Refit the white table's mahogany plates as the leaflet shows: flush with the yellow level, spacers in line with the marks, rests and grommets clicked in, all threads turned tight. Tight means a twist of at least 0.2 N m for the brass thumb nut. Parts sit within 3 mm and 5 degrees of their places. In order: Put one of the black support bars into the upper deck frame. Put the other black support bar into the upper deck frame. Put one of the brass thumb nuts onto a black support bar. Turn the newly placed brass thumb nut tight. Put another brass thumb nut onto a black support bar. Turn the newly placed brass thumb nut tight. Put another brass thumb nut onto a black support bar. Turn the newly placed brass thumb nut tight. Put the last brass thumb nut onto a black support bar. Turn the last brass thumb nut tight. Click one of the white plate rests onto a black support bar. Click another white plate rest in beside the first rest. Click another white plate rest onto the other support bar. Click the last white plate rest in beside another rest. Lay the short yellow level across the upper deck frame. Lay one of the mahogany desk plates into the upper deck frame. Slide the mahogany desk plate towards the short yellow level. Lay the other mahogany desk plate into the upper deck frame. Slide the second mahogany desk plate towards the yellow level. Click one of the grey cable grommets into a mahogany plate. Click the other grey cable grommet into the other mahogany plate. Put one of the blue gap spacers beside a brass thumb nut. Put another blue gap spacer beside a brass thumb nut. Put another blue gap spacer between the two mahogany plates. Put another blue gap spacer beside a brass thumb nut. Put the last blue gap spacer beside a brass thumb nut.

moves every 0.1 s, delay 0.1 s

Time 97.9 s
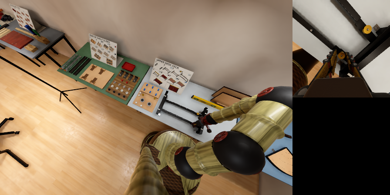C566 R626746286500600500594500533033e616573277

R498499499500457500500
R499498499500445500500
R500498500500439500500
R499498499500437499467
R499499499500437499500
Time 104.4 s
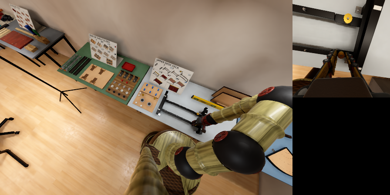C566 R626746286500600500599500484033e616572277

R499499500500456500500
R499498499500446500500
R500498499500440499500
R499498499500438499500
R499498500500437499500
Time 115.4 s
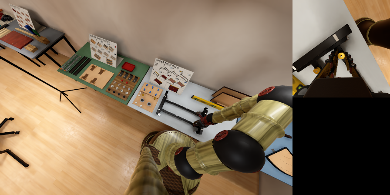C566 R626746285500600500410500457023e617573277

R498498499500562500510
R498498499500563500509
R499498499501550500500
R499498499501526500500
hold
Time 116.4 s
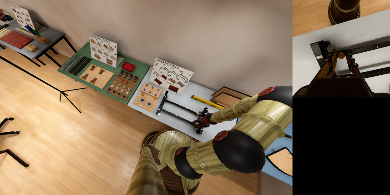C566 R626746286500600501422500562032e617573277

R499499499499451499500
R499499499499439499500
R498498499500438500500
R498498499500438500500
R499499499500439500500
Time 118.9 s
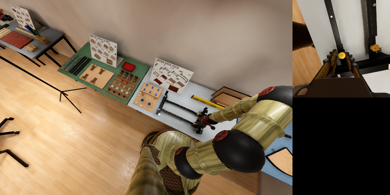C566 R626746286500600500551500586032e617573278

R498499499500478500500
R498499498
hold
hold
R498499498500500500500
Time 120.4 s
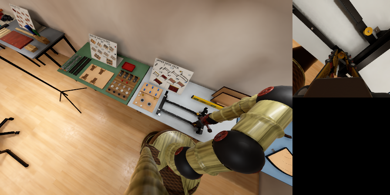C566 R626746285500600500596500528023e616573277

R498498498500550500500
R498499499500543500500
R498498499500538501500
R498498499500541501500
R498498499500550501500
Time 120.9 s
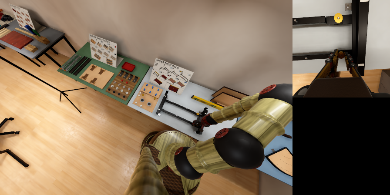C566 R626746285501600500586500448023e618573279

R498498499501558501500
R498498499501561501500
R498498499501561500500
R499498499501561500500
R499498499501561501500
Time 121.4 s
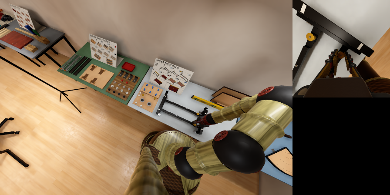C566 R626746286500600500505500400023e616573277

R500498498501562501500
R500498498500562500500
R499498497500563500500
R499499499500563500500
R499499498500562500500
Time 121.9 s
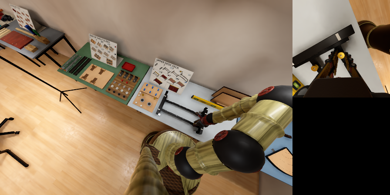C566 R626746286500600500415500447024e616573277

R499499497500551500500
R499499498501529500500
hold
hold
R499498498499501500510
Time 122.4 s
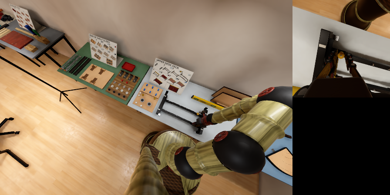C566 R626746286500600501401500512023e616573277

R499498498499501500509
hold
hold
hold
hold
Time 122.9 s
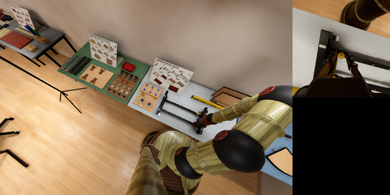C566 R626746285500600500401500513032e617573277

hold
hold
hold
R498490499500498499500
R498479499500495499500
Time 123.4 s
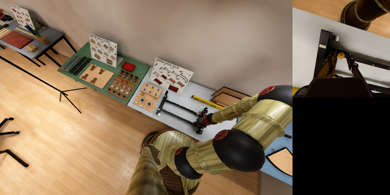C566 R626746285500600500401500513032e617573278

R496468502500487500500
R493466503500480500500
R493477502500484500500
hold
hold
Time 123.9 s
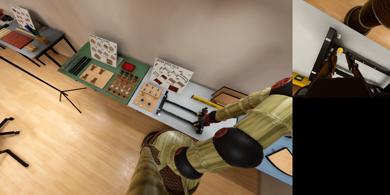C566 R625733287501600500400501492032e614560278

R499500499
hold
hold
hold
hold
hold
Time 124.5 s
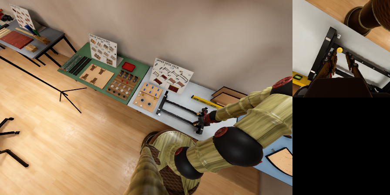C566 R624733287500600500400500491032e615560278

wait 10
Re498503499
Re495503496
Re491504493
Re486505489
Re481506484
Re475508479
Re504501503
Re503502504
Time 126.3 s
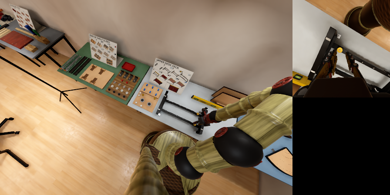C566 R624733287500600500400500491032e615560278

R488496506500491500506e493499509
R469491518500476500500e476494519
R452490530500464500500e461492529
R441493536500459500500e454495534
R439497538500459500500e452499536
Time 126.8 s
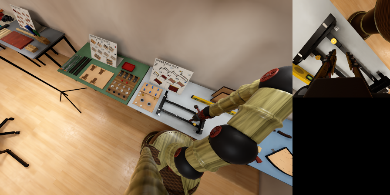C566 R611730296500600500410500457038e605557285

R439498538500459500500e451501535
R440499537500460501500
R440499537501460501500
R441499538501460501500
R441498539501460501500
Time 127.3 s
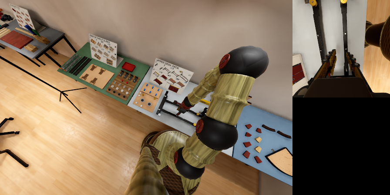C566 R581731314502600500461500408038e580557302

R441499538500460502500e455505518
R441498539499460501500
R436495543499454501500
R424493552500445499500
R419496554500444498500
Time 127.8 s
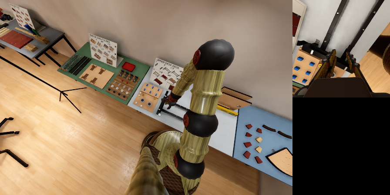C566 R556730331499600501519501402038e559558309

R428498547500453499500
R441499538500460501500
R444497537501460502500
R444498537501459502500
R442499538500459501500
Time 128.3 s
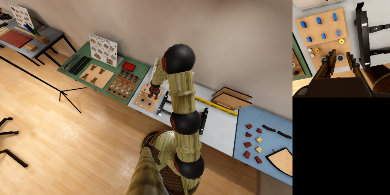C566 R523730353501600500585499448038e535563311

R443504536500459501500
R449510532501460501500
R462518524501464501500
R479525514501470501500
R492527505501477501500
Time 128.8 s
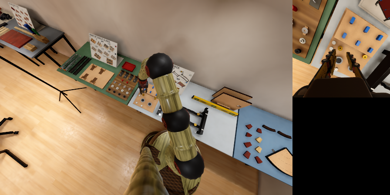C566 R498735369501600500599499513038e520576315

R499524500501483501500
R501515499501490501500
hold
R500500499500499501500
hold
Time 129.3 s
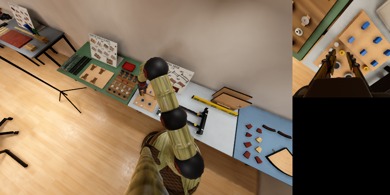C566 R497744370500600500594500534038e518585319

R501499498500500500500
R501498498
hold
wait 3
R502498498
R503498498
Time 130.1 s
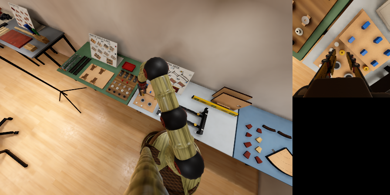C566 R497745370500600500594500534038e518585319

hold
hold
hold
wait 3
R501504499
R501511498
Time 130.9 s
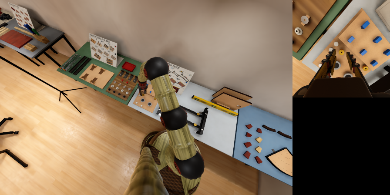C566 R498745370500600500594500534038e518585319

R501516498
R501516498
R500514499
R501511498
R501505498
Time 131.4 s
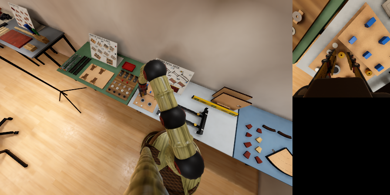C566 R498753370500600500594500534038e517591321

hold
R500498499
R500498499500500500462
hold
hold
hold
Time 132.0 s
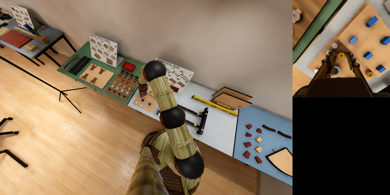C566 R498754370500600500594500534038e517592322

hold
hold
hold
hold
hold
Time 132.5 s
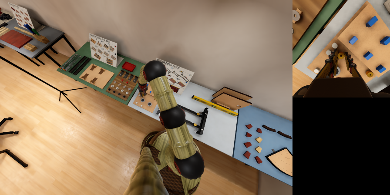C566 R498754370500600500594500534024e517592322

hold
hold
hold
R500490499501499500500
R500481499501497500500
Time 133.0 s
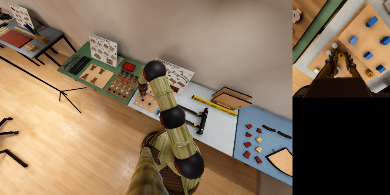C566 R498754370500600500594500534023e517592322

R500472499500489500500
R502469498499480500500
R504465498500472500500
R509464496500466500500
R522468491500460500500
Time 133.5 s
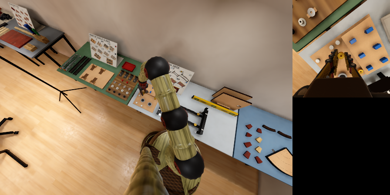C566 R498744370500600500585500552023e519582318

R537476486500456499500
R552486482500454499500
R559492480500454499500
R562497479499455499500
R562498479500456499500
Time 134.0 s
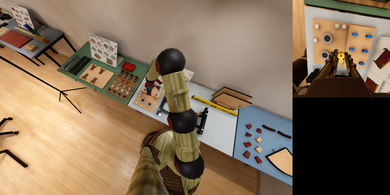C566 R518732363499600501520499598023e532569315

R562499479500457499500
R562499478500458498500
R562499478500458498500
R560499479500459499500
R555501481500462499500
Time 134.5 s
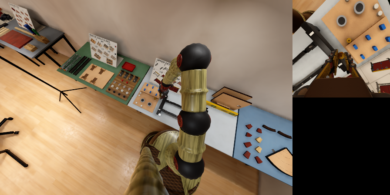C566 R545732354499600500454500589023e551564314

R546504484500465499500
R531510488500470499500
R517514493500476499500
R506515497500484499500
R501513499500491499500
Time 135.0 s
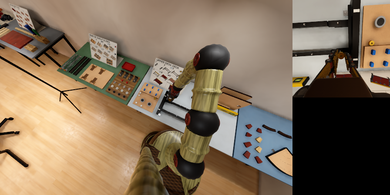C566 R568736347499600500409499542023e564566315

R500507499500496499500
hold
R501498499
hold
hold
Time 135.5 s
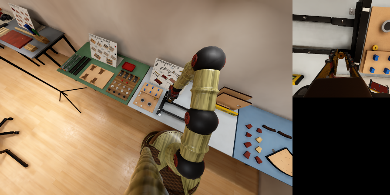C566 R568740346501600500406501534023e565570316

hold
hold
hold
R502504499
R503509499
R503512499
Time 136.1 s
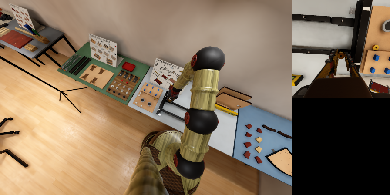C566 R569741347500600500406501535023e565570317

R501511499
R500506499
R500501499
hold
hold
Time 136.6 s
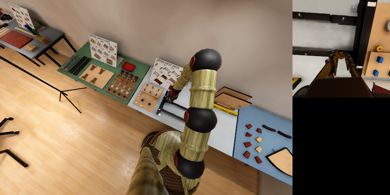C566 R569745347501600500406501535023e566575320

R500499500501524501500
R500499500501549501500
R501499500501562500500
R501499499501563500500
R500499499501564501500
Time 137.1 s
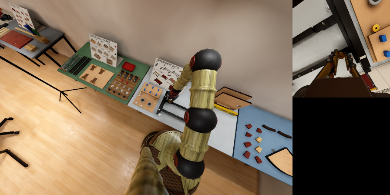C566 R569745347501600500446501584023e566575320

R500499499501564501500
R500499499501563500500
R500499499501563500500
R500499499501563500500
R500499499501563500500
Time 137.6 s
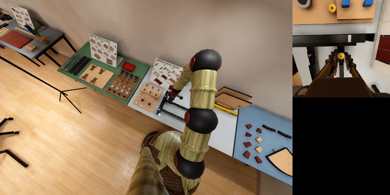C566 R569745347500600499553500585023e566575319

R500499498501562500500
R500499498501562500500
R500499498501563500500
R499499498501563500500
R499498499501563500500
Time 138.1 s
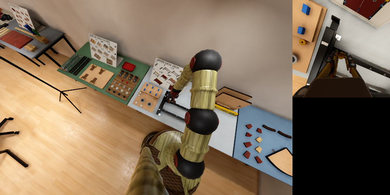C566 R569745347500600499600500491023e566575319

R499498499501563500500
R499498499501563500500
R499498499501563501500
R499498499501563501500
R499498499501563500500
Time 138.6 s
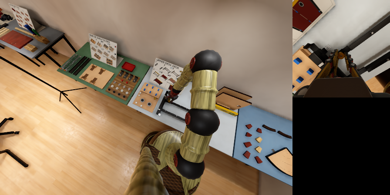C566 R569746347500600500536500407023e565575319

R499498500501562500500
R499498500501562501500
R499498500502563501500
R499498500501563500510
R500498500501563500500
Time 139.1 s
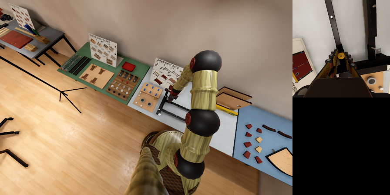C566 R569746347500600500432500426023e565575318

R500498500501559500500
R500498500501538500500
R500498500501515500500
hold
hold
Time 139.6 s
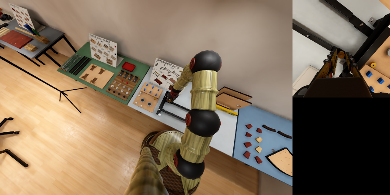C566 R569745347500600500401500485033e566575318

hold
hold
R501498498500475500500
R501498499500450500500
R501498499500438500500
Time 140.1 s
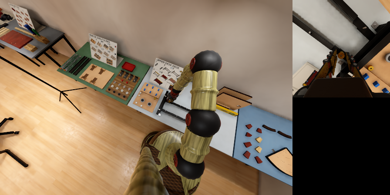C566 R569745347500600500407500463033e566575318

R501498499500437500500
R501498498500437500500
R500498498500436500500
R500498498500436499500
R500498499500437499500
